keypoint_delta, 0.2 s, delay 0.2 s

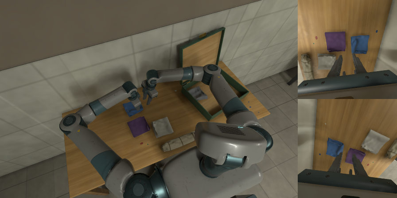R -56 965 605, -19 98 -2, 53 8 -84, 40. L -126 966 559, 4 99 13, -54 -9 84, 40. Base. Camera 1168, -3 84 54, 100 4 0

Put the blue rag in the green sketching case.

R500500501501500499501500499 L501500501499500499499500499 B500552501
